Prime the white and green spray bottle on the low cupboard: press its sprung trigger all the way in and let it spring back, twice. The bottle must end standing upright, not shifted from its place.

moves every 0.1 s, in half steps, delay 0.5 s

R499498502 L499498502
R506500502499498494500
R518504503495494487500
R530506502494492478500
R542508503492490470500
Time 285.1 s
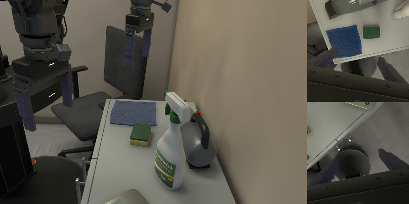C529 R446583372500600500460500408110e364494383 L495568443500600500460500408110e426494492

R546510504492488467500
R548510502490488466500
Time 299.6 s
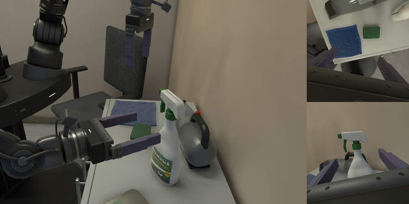C529 R505584371587500549549489414110e373540341 L495568443500600500460500408110e426494492

hold
hold
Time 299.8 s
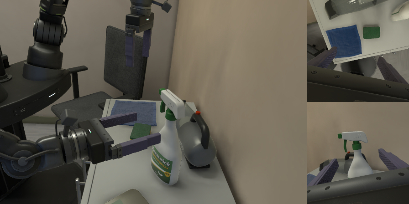C529 R505584371587500549549489414110e373540341 L495568443500600500460500408110e426494492

hold
hold
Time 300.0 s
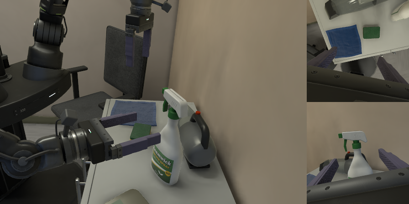C529 R505584371587500549549489414110e373540341 L495568443500600500460500408110e426494492

hold
hold
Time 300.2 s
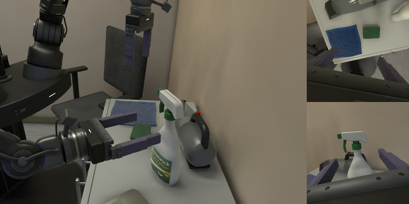C529 R505584371587500549549489414110e373540341 L495568443500600500460500408110e426494492

R505496506500500500460
R513496512502500501460
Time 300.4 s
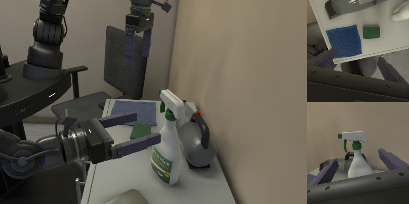C529 R505584371587500549549489414110e373540341 L495568443500600500460500408110e426494492

R522496518505498504460
R528496520506498505460
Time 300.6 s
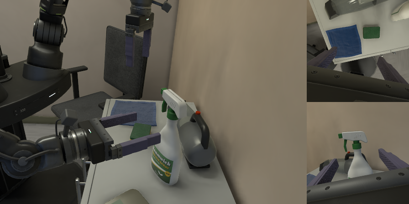C529 R505584371587500549549489414110e373540341 L495568443500600500460500408110e426494492

R529496521505498504460
R528496520505498504460
